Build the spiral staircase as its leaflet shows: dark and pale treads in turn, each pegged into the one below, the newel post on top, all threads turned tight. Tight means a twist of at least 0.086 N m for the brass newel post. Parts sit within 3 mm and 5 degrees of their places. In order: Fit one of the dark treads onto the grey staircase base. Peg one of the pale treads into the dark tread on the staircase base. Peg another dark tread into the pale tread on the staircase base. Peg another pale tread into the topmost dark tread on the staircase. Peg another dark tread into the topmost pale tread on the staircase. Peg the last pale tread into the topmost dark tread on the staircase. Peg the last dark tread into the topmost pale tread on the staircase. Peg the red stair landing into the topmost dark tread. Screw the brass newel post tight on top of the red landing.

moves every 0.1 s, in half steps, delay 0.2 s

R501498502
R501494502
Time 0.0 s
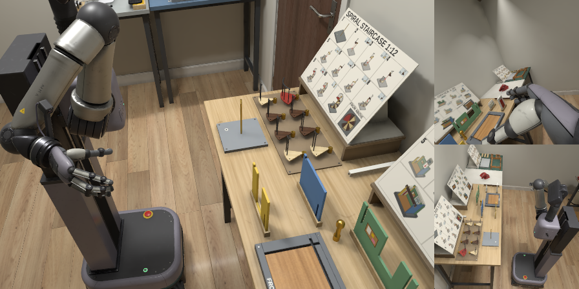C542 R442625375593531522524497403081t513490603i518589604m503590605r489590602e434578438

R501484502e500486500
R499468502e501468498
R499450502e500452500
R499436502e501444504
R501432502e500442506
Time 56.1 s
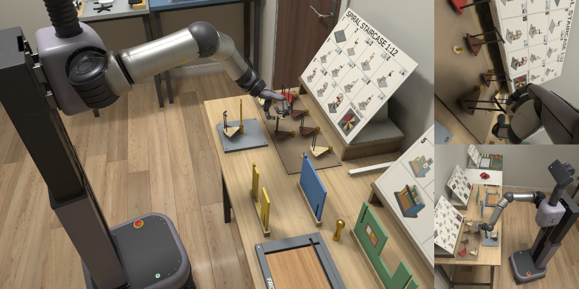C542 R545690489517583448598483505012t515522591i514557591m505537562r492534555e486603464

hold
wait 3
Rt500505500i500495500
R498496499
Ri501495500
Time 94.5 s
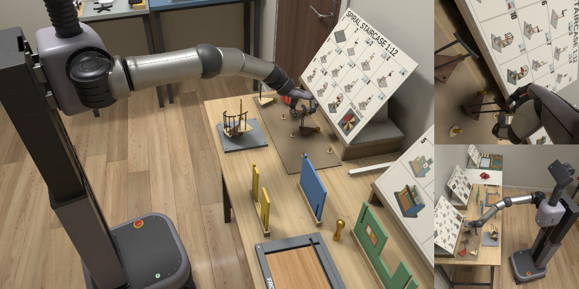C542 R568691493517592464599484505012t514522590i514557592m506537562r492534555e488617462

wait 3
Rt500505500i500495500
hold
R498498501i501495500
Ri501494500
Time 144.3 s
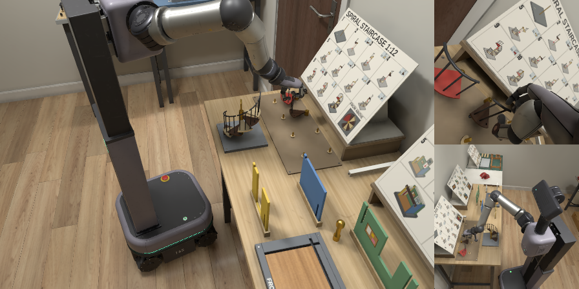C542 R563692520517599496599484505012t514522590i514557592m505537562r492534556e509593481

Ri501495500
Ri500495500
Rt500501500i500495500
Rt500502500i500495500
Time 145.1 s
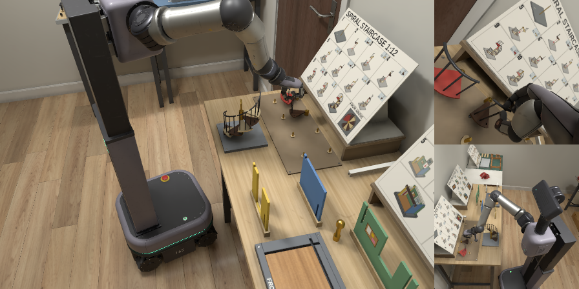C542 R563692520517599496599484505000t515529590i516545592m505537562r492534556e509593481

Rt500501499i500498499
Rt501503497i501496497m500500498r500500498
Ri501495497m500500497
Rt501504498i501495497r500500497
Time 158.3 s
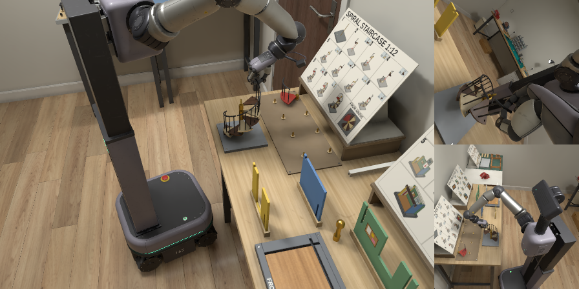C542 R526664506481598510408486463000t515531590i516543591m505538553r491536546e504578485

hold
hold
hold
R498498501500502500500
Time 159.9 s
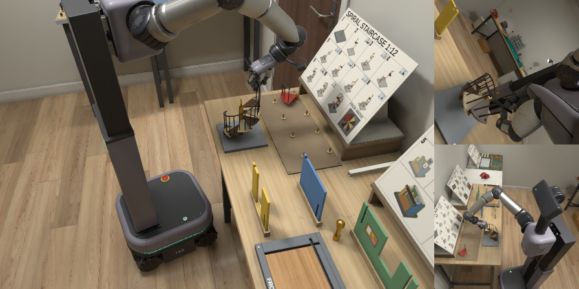C542 R526666506480597510408484465000t514531590i516543591m505538553r491536546e506581486

Rt500502499i500498499
Rt500501500i500499500
Rt500498500i500501500
Rt500497500i500503500
Rt500496500i499504500
Rt500492500i499511500m500500502r500499502
Ri498511500m500499505r500498505
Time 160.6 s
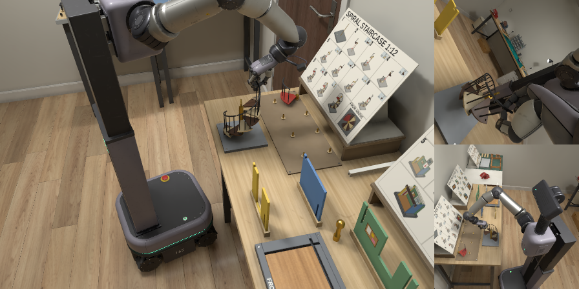C542 R526667506480597510408484465000t514529590i516545591m505538553r491536546e506581486

Rt500496500m500500505r500498507
Rm500500505
Rm500500504r500500504
R498488501i500501500m500499504
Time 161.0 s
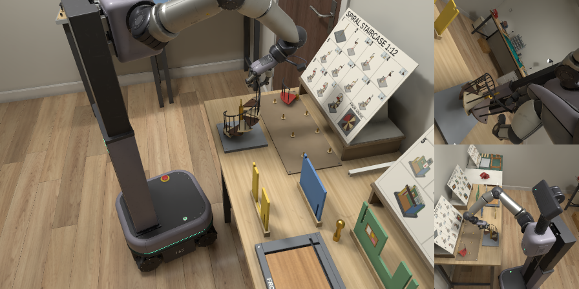C542 R526667506480597510408484465012t514522590i514556592m505537558r491534552e506581486

R498472501
R501454504502492501500
R508446509504478501500
R514452515505460504500
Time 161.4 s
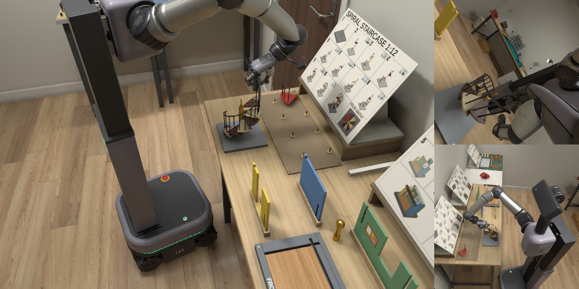C542 R526664506480597510408484465012t514522590i514557592m505536562r491534555e505580486

R523468522507444504500
R527484527506432506500
R530494530508426509500
R530496530508424509500
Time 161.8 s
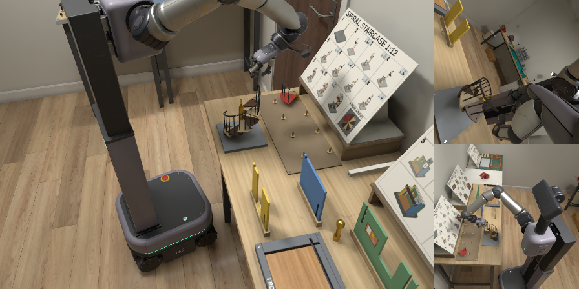C542 R529658508476597508418484445012t514522590i514557592m505536562r491534555e505577488

R530498532508424509500
R530498532505422510500
R529498534505422510500
R529498534503422511500
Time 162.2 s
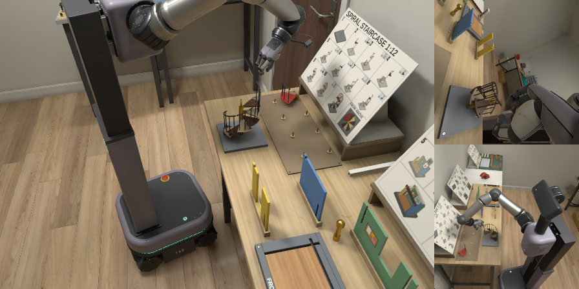C542 R533657511470595502443484419012t514522590i514557592m505536562r491534555e507578496

R529498534503424511500
R529498534501424511500
R529498534501424511500
R527498535499424510500e494490540
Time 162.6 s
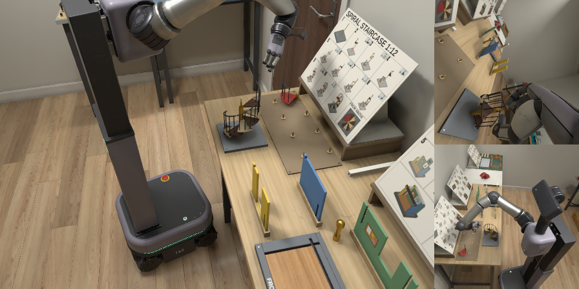C542 R538657517465593489488484402012t514522590i514557592m505536562r491534555e508579503

R526498537496424511500
R526500537496422511500
R526502539495422511500
R526508537495422511500
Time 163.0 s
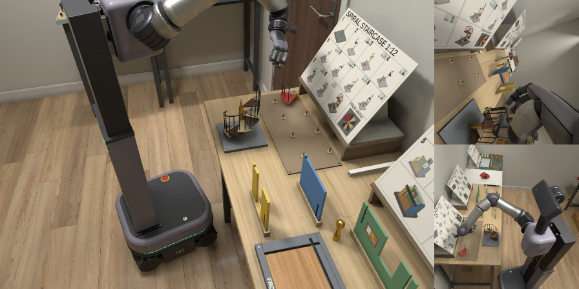C542 R543657522467591474529484406012t514522590i514557592m505536562r491534555e508578509

R526514539493424508500
R523522541491424508500
R523530541492424506500
R523538542490424505500
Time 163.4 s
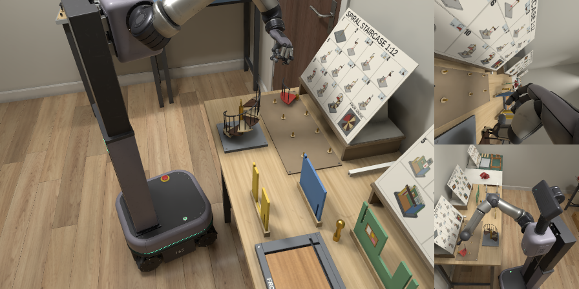C542 R548659527476588459566484427012t514522590i514557592m505536562r491534555e507577513

R523548542490424505500
R523556542488422505500
R521566542489422503500
R520574544489422501500
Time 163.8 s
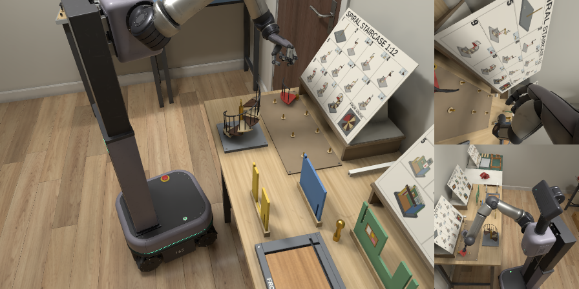C542 R553665533493585447590483461012t514522590i514557592m505536562r491534555e507578517

R520582544489424501500
R517580541490432499500
R511570533492444500500
R506550523496462499500
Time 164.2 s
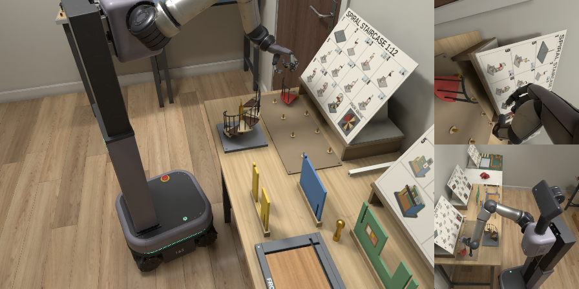C542 R557676539515581443599483502012t514522590i514557592m505536562r491534555e508582522

R503528511498478499500
R500510506
hold
hold
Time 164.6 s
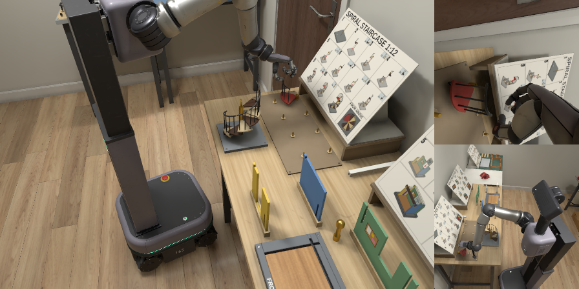C542 R559684543527579446596484523012t514522590i514557592m505536562r491534555e510587526

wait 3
R495506496503500497500
R494514494506500494500
R492530491507500492500
R494538494507500492500
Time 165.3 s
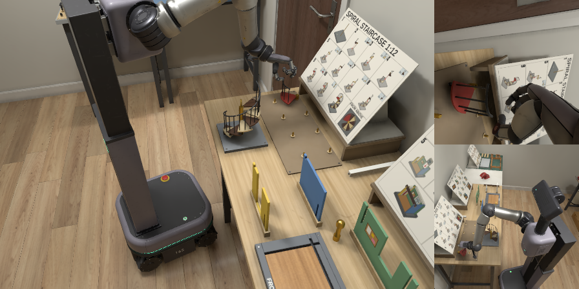C542 R559685543528580446596483524012t514522590i514557592m505536562r491534555e510588526

R495542496
R496538499503500497500
R496526499
hold
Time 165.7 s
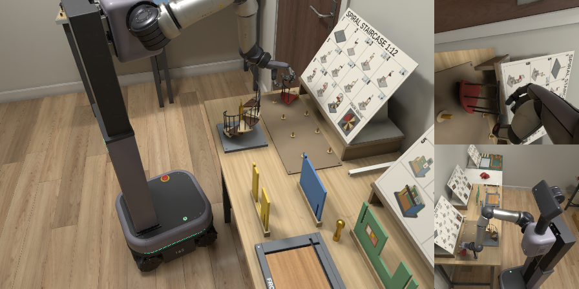C542 R558691542531580449595478523012t514522590i514557592m505536562r491534555e511592526

R498504501
hold
hold
hold
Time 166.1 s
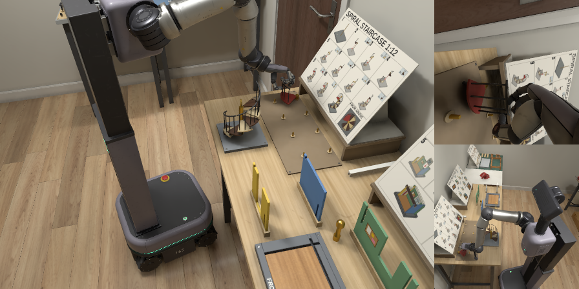C542 R558694542531580449595478523012t514522590i514557592m505536562r491534555e512595527

hold
Rt501505500i501495500
hold
Ri500495500
R499498502i500495500
Ri500495500
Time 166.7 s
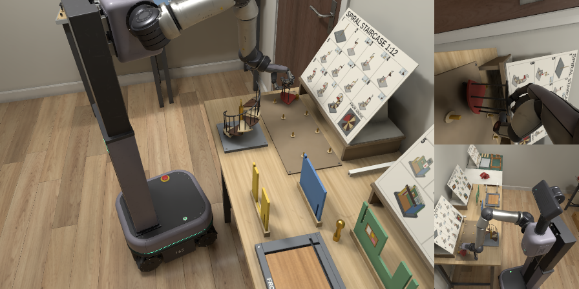C542 R558694542531580449595478523006t515526590i515553592m505536562r491534555e512595527

Rt500501500i501495500
Rt500502500i501495500
Rt500503500i501495499
Rt500504500i501495499
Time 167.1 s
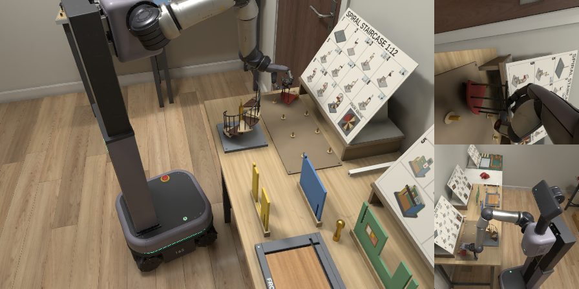C542 R558694542531580449595478523002t515528590i516547592m505536562r491534555e512595527

Rt500504500
Rt500499500i499500500
Rt500501499i500498499m500500499
Rt500503497i500496497m500500497r501500497
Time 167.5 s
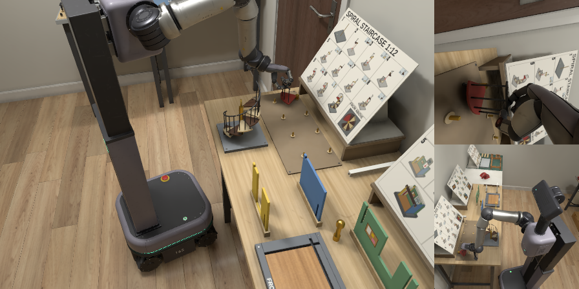C542 R558694542531580449595478523000t515531591i517543592m505536562r491534555e512595527

hold
Rt501504499i501496498m500500497
Rt500503499i500498499m500500497r500500498
R498494499r500500498
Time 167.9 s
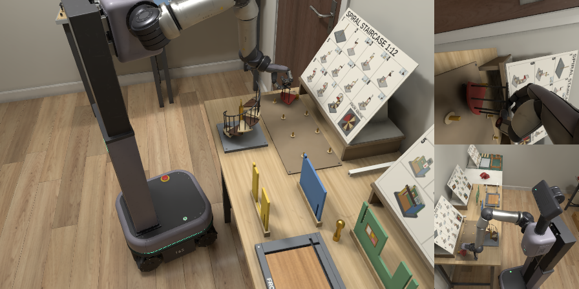C542 R558694542531580449595478523000t515531590i516542591m505537559r492534553e512595527

R498486499t500502499r500501498
R498476499
R498466501
R498458501
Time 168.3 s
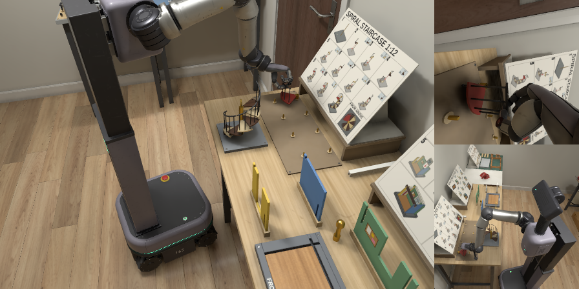C542 R558693542531580449595478523000t515531590i516543591m505537557r492534550e512594527

R498456501
R498462501
hold
hold
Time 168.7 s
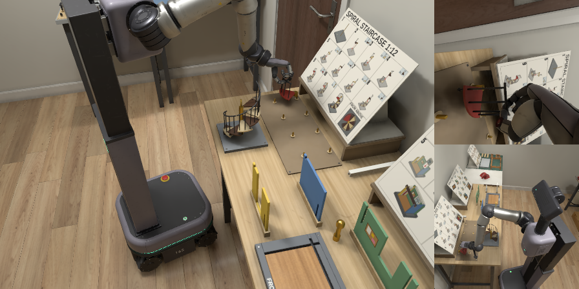C542 R558687542531580450595478523000t514531590i516543591m505537557r492535550e511590526

R498494501
hold
hold
hold
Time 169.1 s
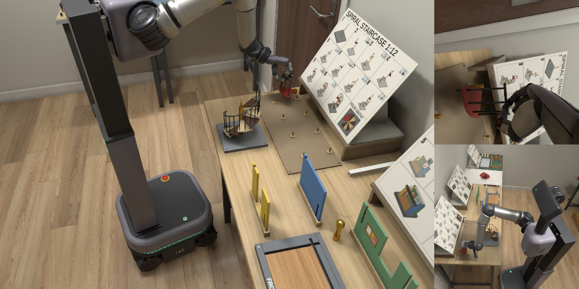C542 R558685542531580449595478523000t514531590i516543591m505537557r492535550e510587525

R498486501
R498468501
R496440499
R494412498
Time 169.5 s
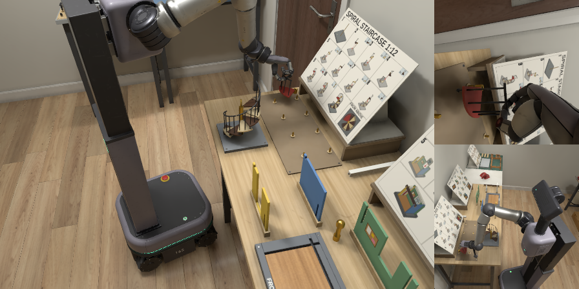C542 R558684542531580449595478523000t514531590i516543591m505537557r492535550e510587525

R487388496498504501500e462418459
R476370490498512501500
R459366485498526501500
R442368478498540501500
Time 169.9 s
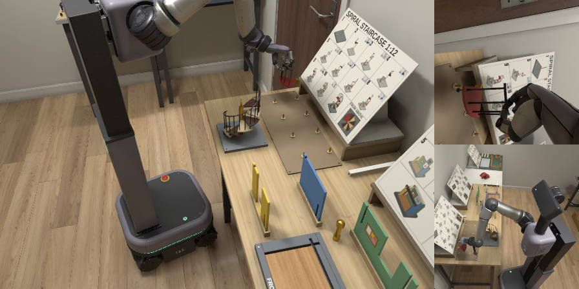C542 R557671542531580449595478523000t514531590i516543591m505537557r492535550e506578522

R429380474498552501500t501503499i501497498
R420392469498560501500t501504499i501496498m500501499
R418410466498566501500m500501498r499501499
R418426466496570499500t501505498i501495497m500500498r499501498
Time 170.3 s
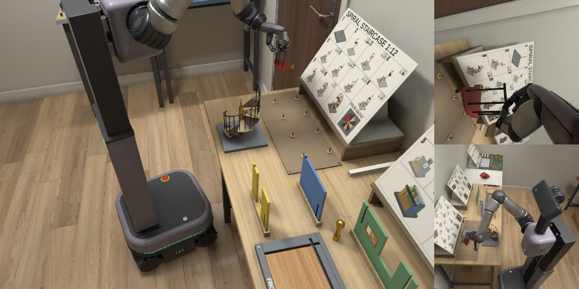C542 R549651538519580443598479503000t514531590i516543591m505537557r492535550e497565516

R425444466496572499500m500500498
R430460468497572497500m500500498r500500498
R436474470497572497500
R440486469497572495500
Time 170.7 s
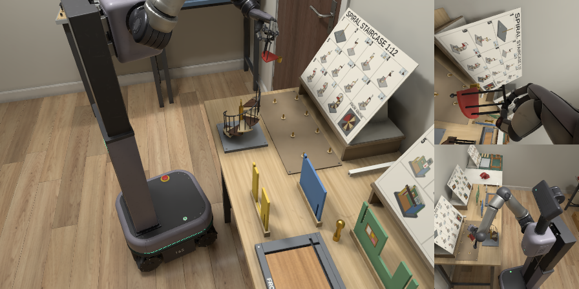C542 R537640533501580440594478472000t515531590i518542592m505537555r491536548e491559515

R445494468495572494500
R449498468495572494500
R452498466495572496500e508506507
R454498465497570497500e498500512
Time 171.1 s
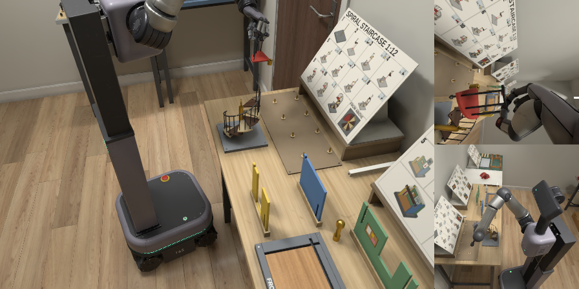C542 R526637527477579444573475436000t515532590i518542592m505537553r491536547e490558516

R455498463497570497500e496498507
R455498461497570497500t501503499i499497498m500500501r500500501e499498496
R457498457498570499500t501502499m500500502r500500502e506500479
R460500454498570499500m500500503
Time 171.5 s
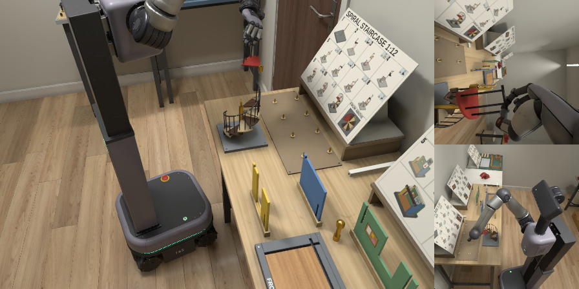C542 R519637522459579455543473414000t515531590i518542592m505537553r491536547e491559518

R464506453500564500500r500499502
R469512459500556500500
R474524469500542500500
R482534478500530500500
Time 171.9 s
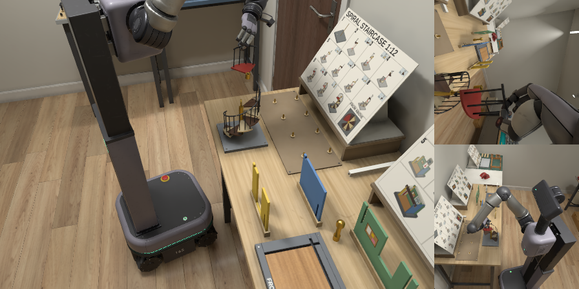C542 R512638515446579472508472404000t515531590i517542592m505537556r491535549e492559514

R489546488
R493552496
R496552499
R498548501
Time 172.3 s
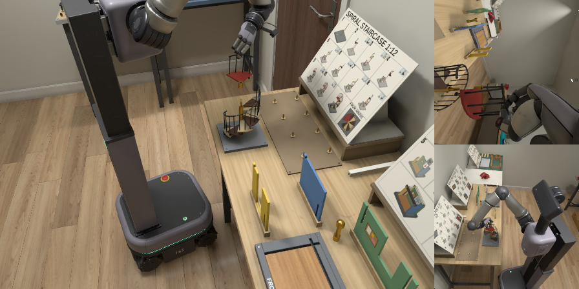C542 R509643512442579482493472404000t515531590i517543592m505537556r491535550e494561510

R498538501498500499500
R498526501
R498514501
hold
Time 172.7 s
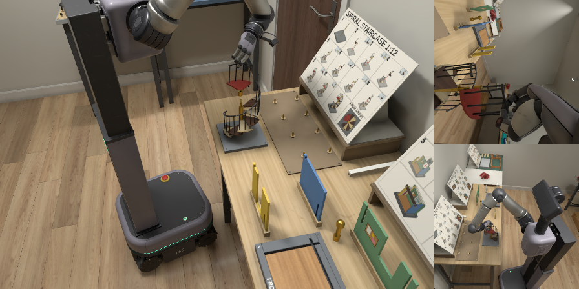C542 R509651511441579481492472404000t515531590i517542592m505537556r491535550e498565511

hold
hold
hold
hold
hold
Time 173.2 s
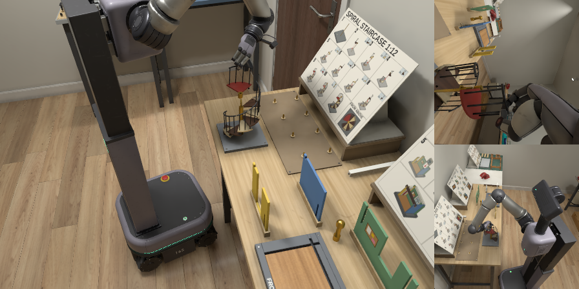C542 R509652511442579481492472404000t515531590i517542592m505537556r491535550e499566512

R498500501501500498500
R497500503499500496500
R497502503498500493500
R494500505496500493500
R494500505494500492500
R494500505496500493500
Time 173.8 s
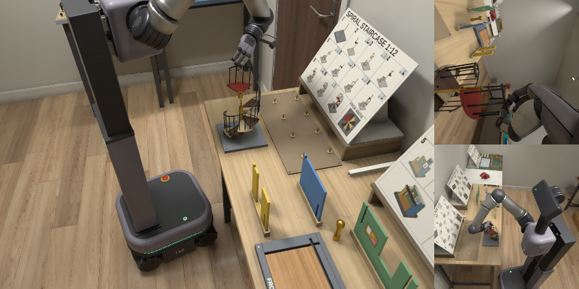C542 R509652511443580481492472404000t515531590i517542592m505537556r491535550e499566512

hold
R498500501
hold
hold
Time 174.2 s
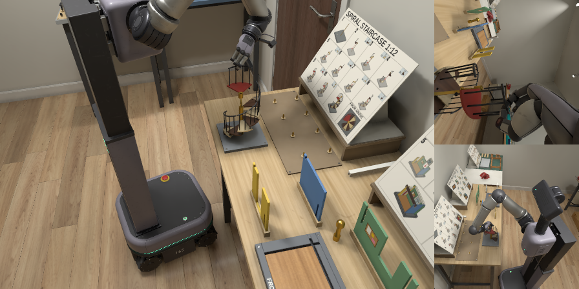C542 R509653512446582479491470405000t515531590i517542592m505537556r491535550e498565514

hold
R500500500
R500504500
R500510500
R500514500
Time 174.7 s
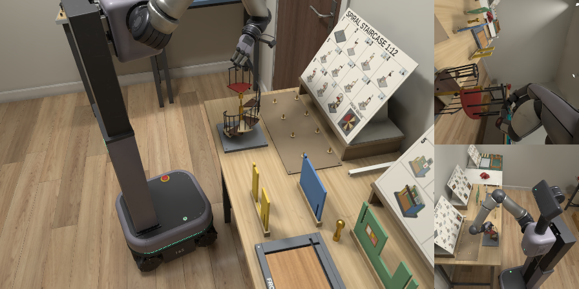C542 R509653512446582479491470405000t515531590i517542592m505537556r491535550e498565514

R499514502
R498514501
hold
hold
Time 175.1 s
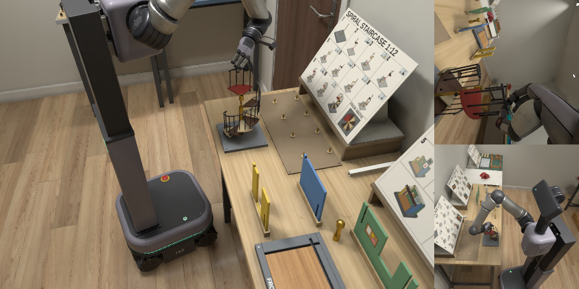C542 R509655512446582479491470405000t515531590i517542592m505537556r491535550e500566514

hold
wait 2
R501500502498506499500
R504502501498510499500
R510506503498520499500
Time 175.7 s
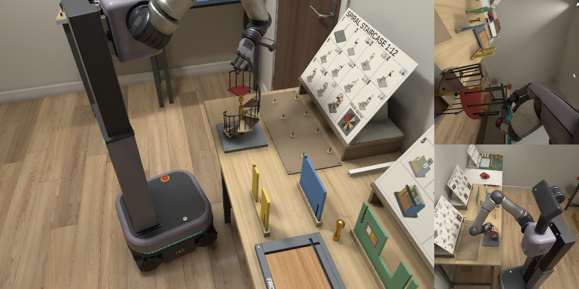C542 R509656512446582479491470405000t515531590i517542592m505537556r491535550e500567514

R511508504500526500500
R511514504500526500500
R510518503498522499500e516522503
R505520504499514498500e512520508
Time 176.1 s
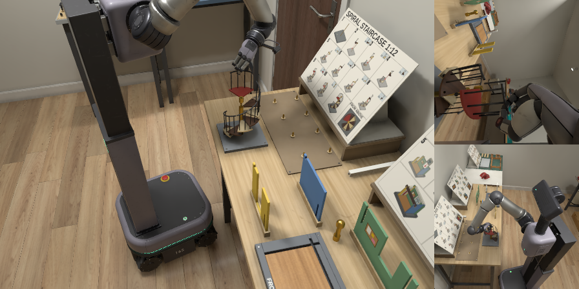C542 R510657512445582483483469406000t515531590i517542592m505537556r491535550e502569514

R503518503
R499512502501504498500
R498506501
hold
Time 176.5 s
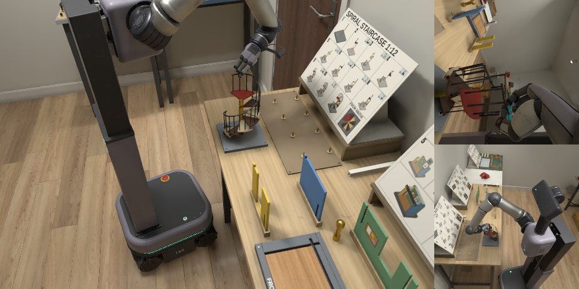C542 R512661512444582488473469409000t515531590i517542592m505537556r491535550e504572514

hold
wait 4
R499500502500498500500
R499502504498498501500
R501506504
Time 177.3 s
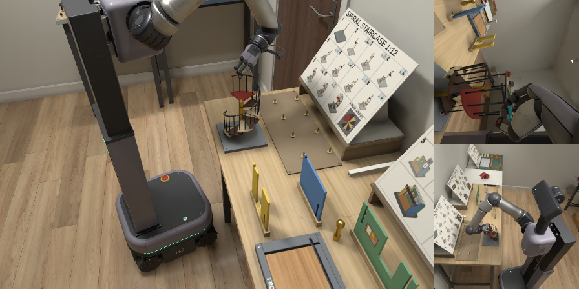C542 R512661512444582489473469409000t515531590i517542592m505537556r491535550e504573514

R501506504497500503500
R499508504497500503500
R499508504
R498506501
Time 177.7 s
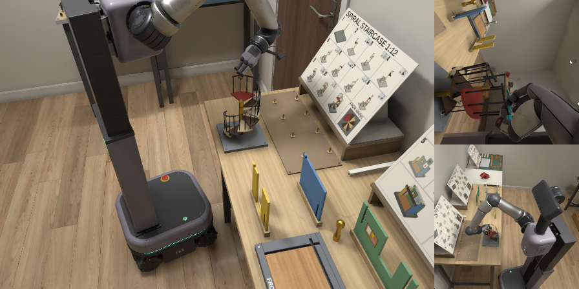C542 R512662513443581488474468409000t515531590i517542592m505537556r491535550e505574515

hold
hold
hold
R498500501
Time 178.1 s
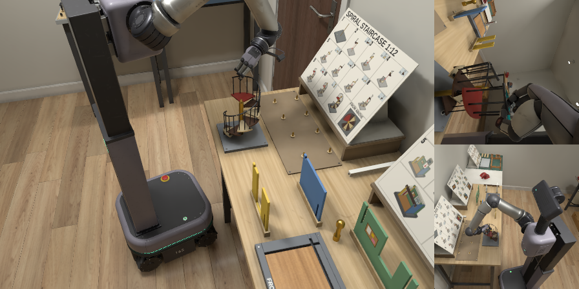C542 R512663513442581487474467409000t515531590i517542592m505537556r491535550e506575516

hold
hold
hold
hold
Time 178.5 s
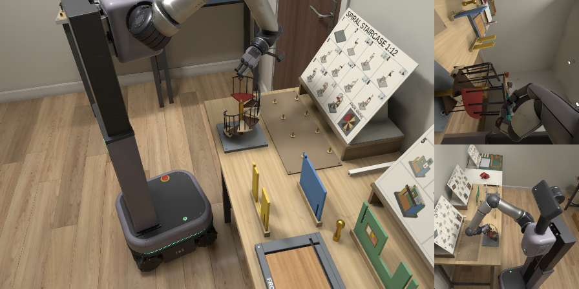C542 R512663513442581487474467409000t515531590i517542592m505537556r491535550e506575516

Rt500502500i500498499r500500501
Rt500501500i500499500r500500501
Rt500499500i500501500r500500499
Rt500497500i500502500r500500499
Rt500496500i500504500
Rt500494500i499509500m500500501r500500501
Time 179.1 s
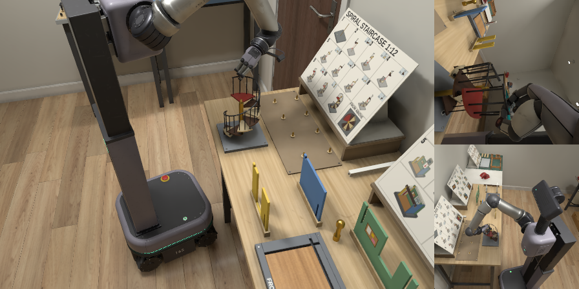C542 R512663513442581487474467409000t515531591i516543592m505537556r491535550e506575516

Rt500491500i499513500m500499503r500499503
Rt500495500i499510500m500499504r500499504
Ri499505500m500500504r500500504
Rm500500503
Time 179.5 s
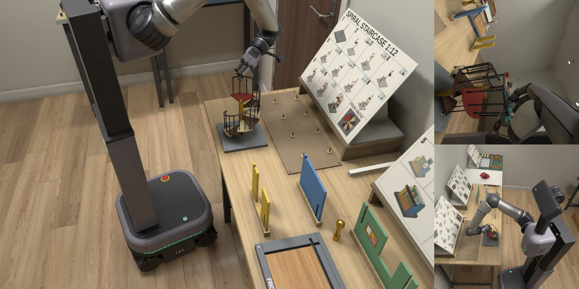C542 R512663513442581487474467409008t515524591i516552592m505537558r491534551e506575516

R498496501
R498484501
R498468501
R498450501
